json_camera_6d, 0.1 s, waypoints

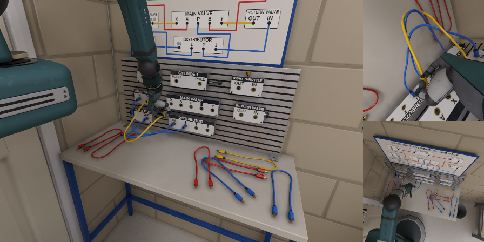R -60 -18 852, 67 63 39, -68 32 66, 0, tips 19 36 105, 18 57 108, 7 45 63. Camera 466, 2 -92 -39
{"arm": {"position": [-0.060, -0.018, 0.852], "rotation": [-0.297, 0.708, -0.641, -0.678, 0.317, 0.663], "gripper": 0.000, "thumb": [0.019, 0.036, 0.105], "index": [0.018, 0.057, 0.108], "middle": [0.007, 0.045, 0.063]}}

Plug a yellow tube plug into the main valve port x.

{"arm": {"position": [-0.066, -0.037, 0.857], "rotation": [-0.104, 0.675, -0.731, -0.732, 0.445, 0.515], "gripper": 0.000, "thumb": [0.020, 0.052, 0.097], "index": [0.023, 0.037, 0.092], "middle": [0.007, 0.045, 0.063]}}
